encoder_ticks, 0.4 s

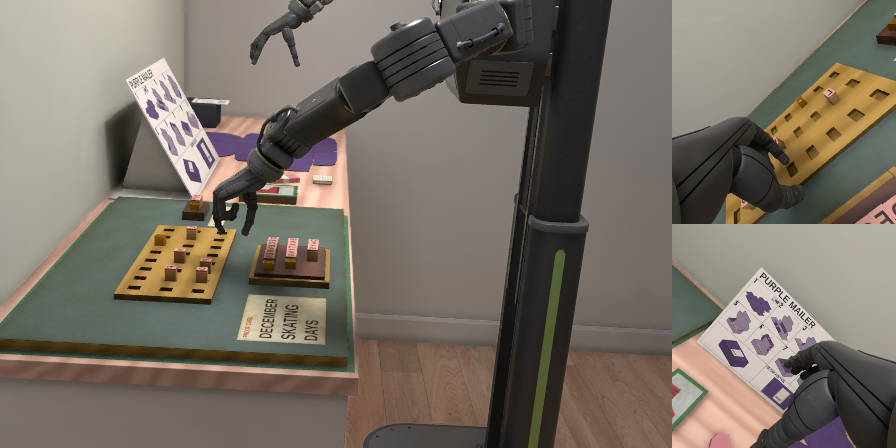R joints -15 133 -7 121 78 -21 59, 476 -352 1100, 0 0 -100, 100 0 0, 81, tips 13 -10 103, 18 89 104, 3 90 105, -11 90 102, -24 88 86. L joints 79 61 -114 110 30 -46 80, 501 262 887, -1 -1 -100, -100 2 1, 16, tips 13 -20 105, 13 -60 106, 5 -37 62, -8 -34 55, -19 -33 49. Torso joints 798. Base. Camera 359 1654 1343, -2 -95 -30, -100 0 6
1878,3565,1972,3430,2937,1807,2724,81,13,-10,103,18,89,104,3,90,105,-11,90,102,-24,88,86,2947,2742,756,3298,2393,1527,2953,16,13,-20,105,13,-60,106,5,-37,62,-8,-34,55,-19,-33,49,798,0,0,2048

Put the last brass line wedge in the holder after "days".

1881,3566,1970,3430,2941,1808,2721,81,13,-10,103,18,89,104,3,90,105,-11,90,102,-24,88,86,2965,2524,776,3017,2551,1576,2865,16,13,-20,105,12,-59,106,5,-37,62,-8,-34,54,-18,-33,50,797,0,0,2048
